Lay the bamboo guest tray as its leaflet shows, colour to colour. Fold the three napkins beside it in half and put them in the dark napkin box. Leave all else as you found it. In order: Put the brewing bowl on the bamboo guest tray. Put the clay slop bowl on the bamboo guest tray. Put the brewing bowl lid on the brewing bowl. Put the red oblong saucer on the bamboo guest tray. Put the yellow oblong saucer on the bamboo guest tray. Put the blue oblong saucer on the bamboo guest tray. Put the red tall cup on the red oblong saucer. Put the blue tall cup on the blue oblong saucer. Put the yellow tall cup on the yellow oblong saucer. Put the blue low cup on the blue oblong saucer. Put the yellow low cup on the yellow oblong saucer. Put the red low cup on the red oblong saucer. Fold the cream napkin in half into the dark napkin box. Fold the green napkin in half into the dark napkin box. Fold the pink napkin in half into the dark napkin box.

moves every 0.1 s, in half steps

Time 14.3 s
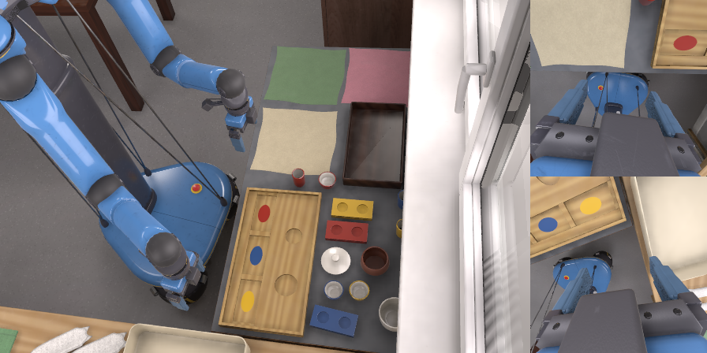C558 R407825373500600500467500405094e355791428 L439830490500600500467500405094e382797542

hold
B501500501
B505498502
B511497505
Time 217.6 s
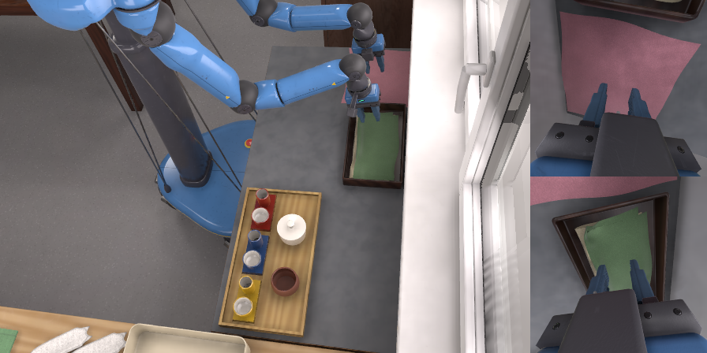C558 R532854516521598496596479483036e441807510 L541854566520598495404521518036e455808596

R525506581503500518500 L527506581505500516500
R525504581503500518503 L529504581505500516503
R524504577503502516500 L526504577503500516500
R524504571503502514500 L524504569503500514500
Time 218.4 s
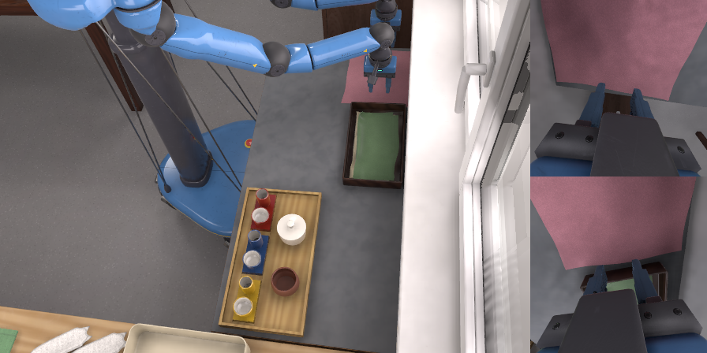C558 R541856544501600500598499481042e464787524 L551856593500600500402500519042e471798604

R502498506 L500500508
R500498502 L500500502500500500500
R500500500500500500500
R500500500500500502503
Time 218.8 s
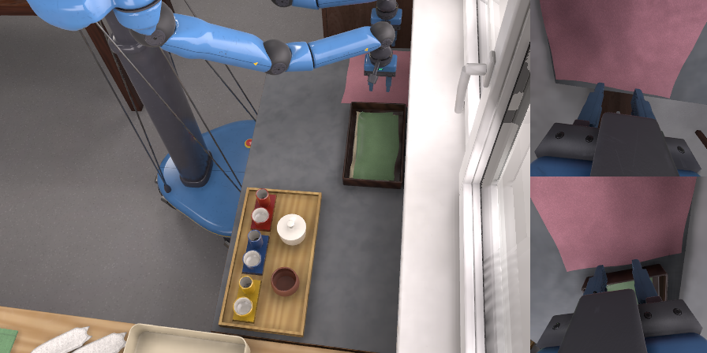C558 R541856545500600500598500481042e465786524 L551856594500600500402500519045e472798604

R500498500500500500503 L500498500
hold
hold
hold
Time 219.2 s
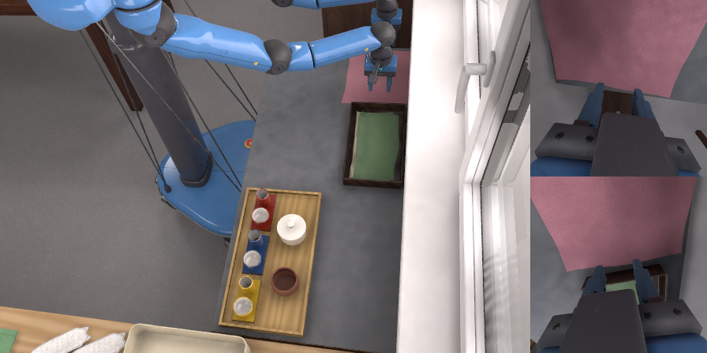C558 R541856545500600500598500481045e465786524 L551856594500600500402500519045e472798604

hold
hold
R500504500 L500504500
R500518500e502516500 L500518500e502518500
R500534500e502534500 L500532500e502536500
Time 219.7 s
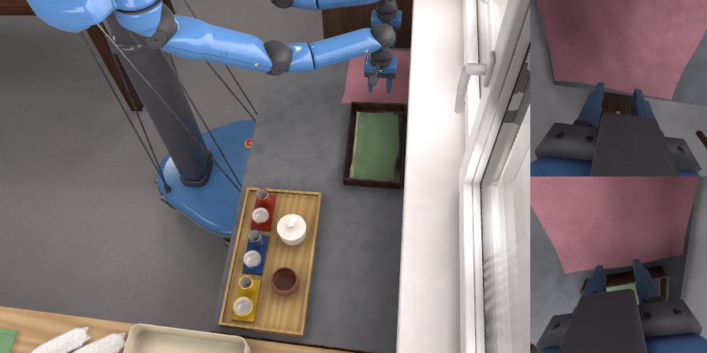C558 R541859545500600500598500481045e465787524 L551859594500600500402500519045e472799604

R500542500e500542500 L500540500e500542500
R500536500e500540500 L500538500e500540500
R500524500e500530500 L500526500e500530500
Re500514500
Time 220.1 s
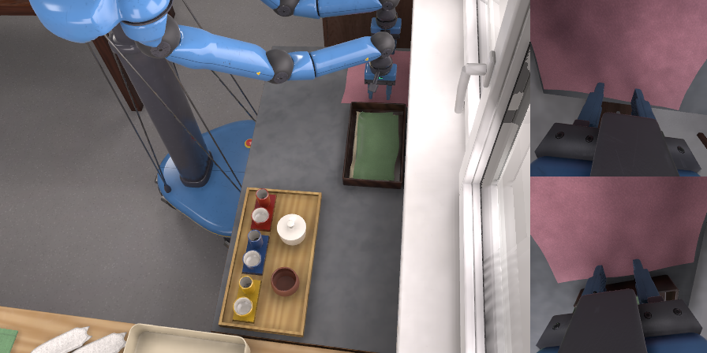C558 R542866545500600500598500481045e465796524 L551866594500600500402500519045e472808604

hold
R498500500
hold
hold
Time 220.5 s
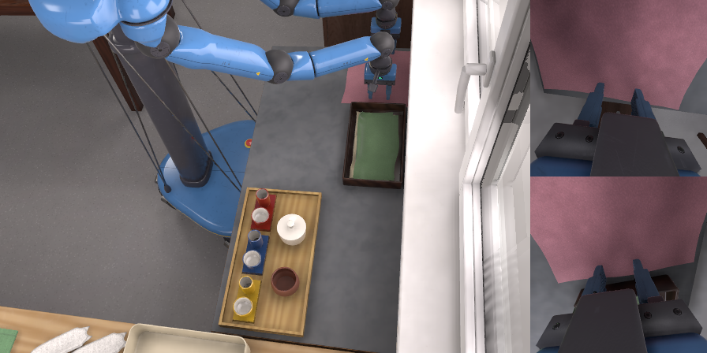C558 R541866545500600500598500481045e465796524 L551866594500600500402500519045e472808604

R500506500 L500506500
R500510500 L500510500
R502512500 L502514500
R502514500 L502516500
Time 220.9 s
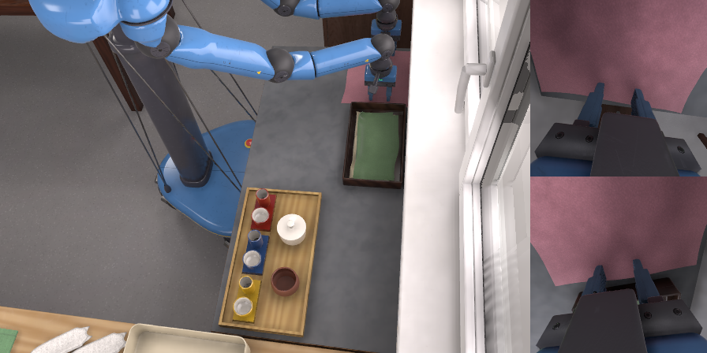C558 R542868545500600500598500481045e466795524 L551869594500600500402500519045e472808604

R500514500 L502514500
R500512500500500502500 L502510500
R500508500 L500508500
R500506500 L500506500
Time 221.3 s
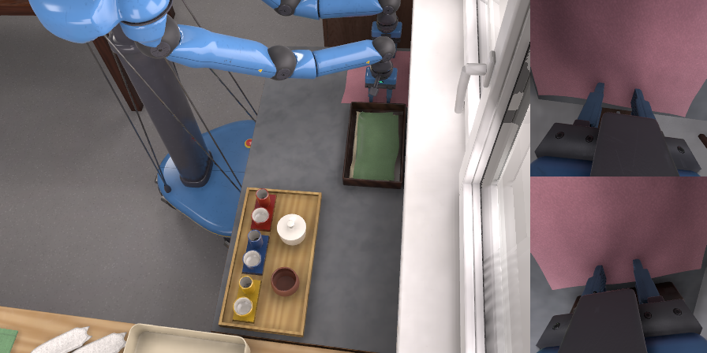C558 R542871545499600500598501481045e467793524 L552871594500600500402500519045e473807604

L498506500500500500497
R500504500500500500497
R500504500500500500508
L500506500500500502490
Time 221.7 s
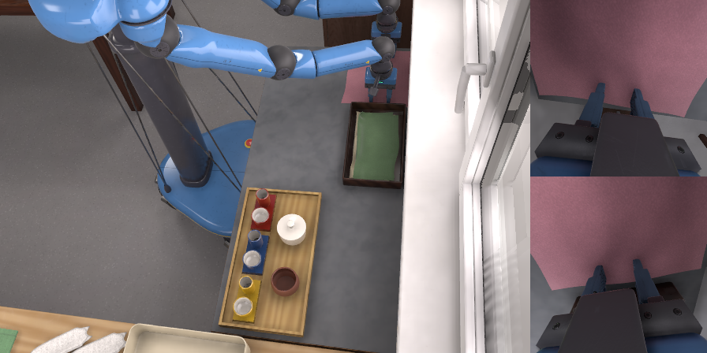C558 R542871545500600500598500481045e467793525 L552871594500600500402500519036e473807604

hold
L498506500500500500510
hold
hold
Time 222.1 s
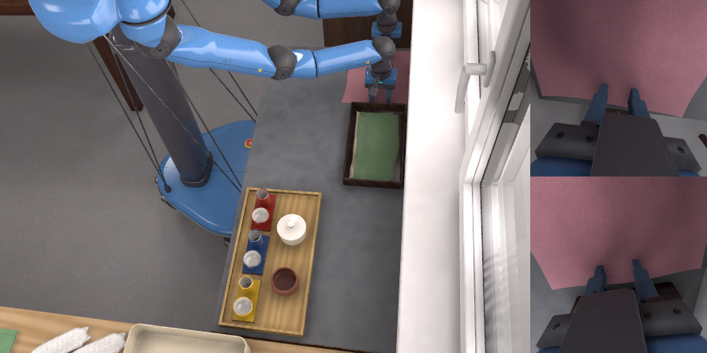C558 R542871545500600500598500481043e467793525 L552871594500600500402500519038e473807604

hold
hold
R500504500500500500495 L496506500498500502495
hold
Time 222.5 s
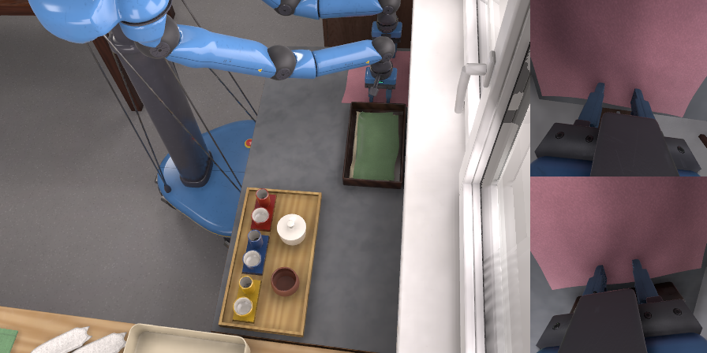C558 R542871545500600500598500481043e467793525 L552871594500600500402500519044e473807604

hold
hold
R500504500500500500497 L498506500500500500496
hold
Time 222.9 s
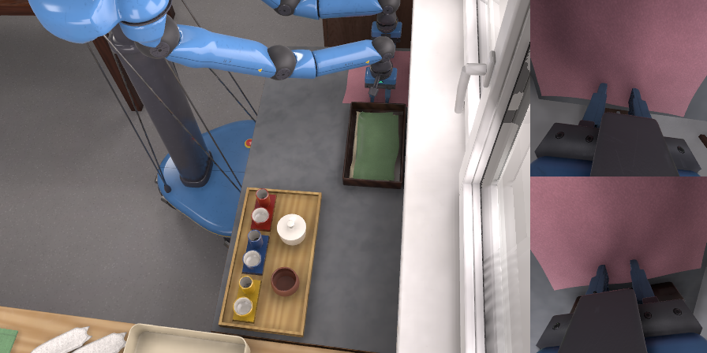C558 R542871545500600500598500481037e467793525 L552871594500600500402500519037e473807604

hold
R500504500502500500495 L498506500500500502495
hold
R500504500500500500497 L500506500500500500497
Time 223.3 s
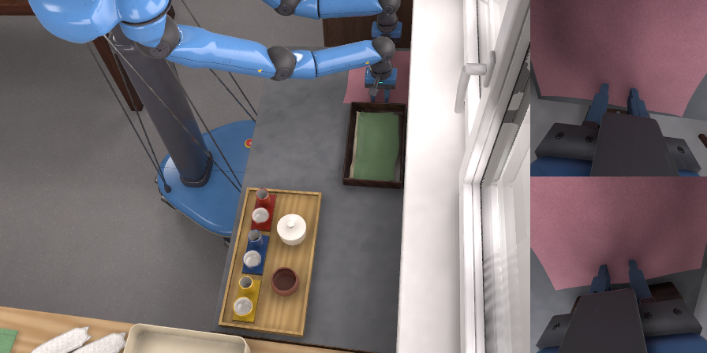C558 R542871545500600500598500481029e467793524 L552871594500600500402500519029e473807604

hold
L498506500
R500504500500500500495 L498506500500500502495
hold
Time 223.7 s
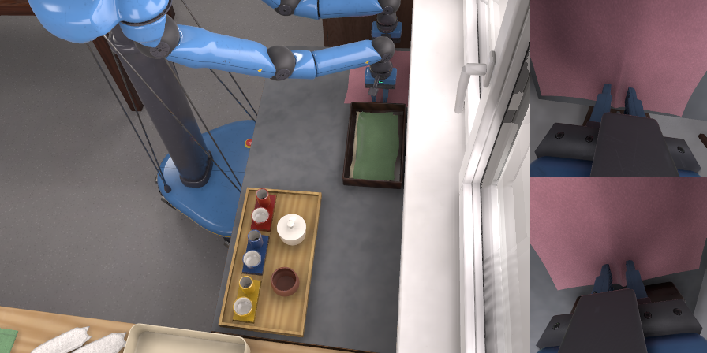C558 R542871545500600500598500481025e467793524 L552871594500600500402500519024e473807604

R500504498500500500497 L498506500500500500497
hold
L498506500
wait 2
R502504500500500500495 L498506500498500502495
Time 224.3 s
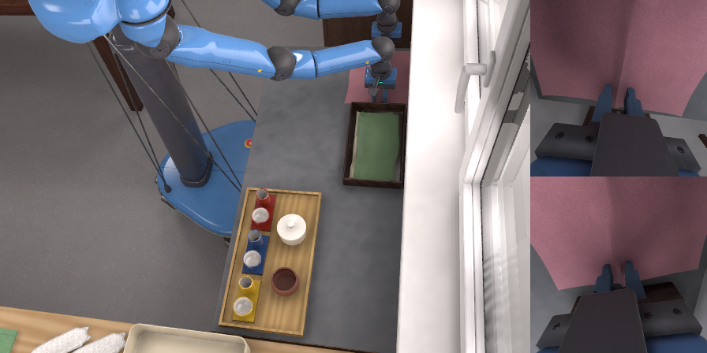C558 R542871545500600500598500481022e467794524 L552871594500600500402500519022e473807604

hold
R500504500500500500497 L498506500500500500497
hold
hold
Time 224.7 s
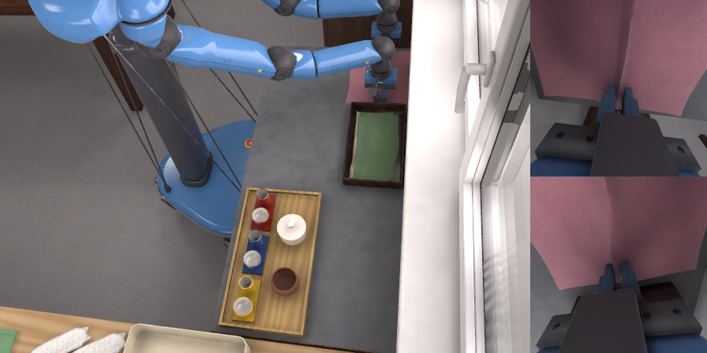C558 R542871545500600500598500481015e467793524 L552871594500600500402500519014e473807604

hold
R500504498500500500496 L500506500500500502496
hold
R502504500500500500497 L498506500500500500497
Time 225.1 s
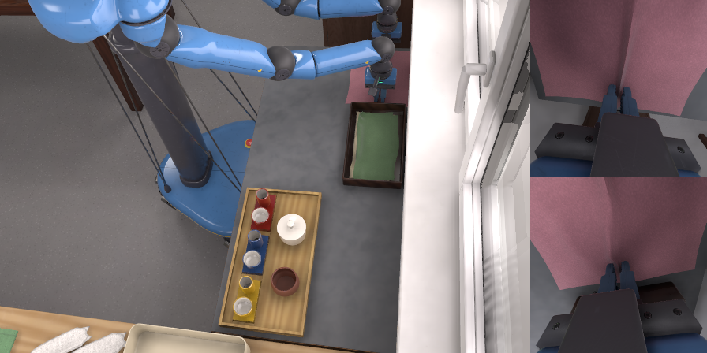C558 R542871545500600500598500481006e467793524 L552871594500600500402500519006e473807604

hold
R500504500500500500503 L498506500500500502503
hold
R500504498500500500497 L498506500498500500497
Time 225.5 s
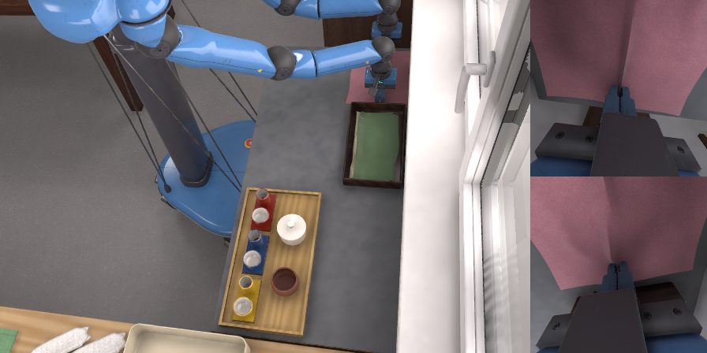C558 R542871545500600500598500481008e467793524 L552871594500600500402500519008e473807604

hold
R500504500500500500497 L498506500500500502497
hold
R500504498500500500497
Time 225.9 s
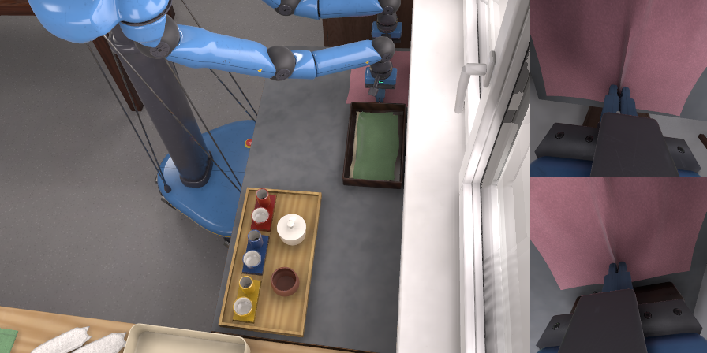C558 R542871545500600500598500481002e467793524 L552871594500600500402500519002e473807604

hold
L498506500500500500497
R500504500500500502505
hold
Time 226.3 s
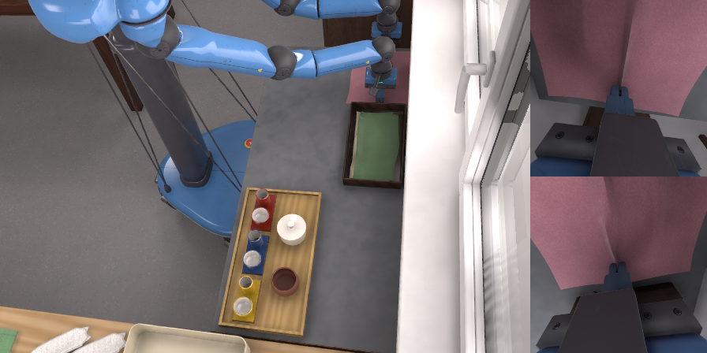C558 R542871545500600500598500481002e467793524 L552871594500600500402500519002e473807604

R500504498500500500500 L498506500500500502505
hold
hold
hold
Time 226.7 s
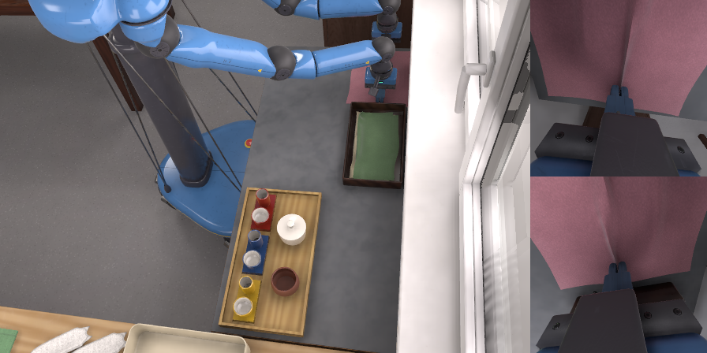C558 R542871545500600500598500481002e467793524 L552871594500600500402500519002e473807604

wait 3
R500500500 L498502500
R500494500 L498496500
R500482498 L498484502
R500470498 L498472502
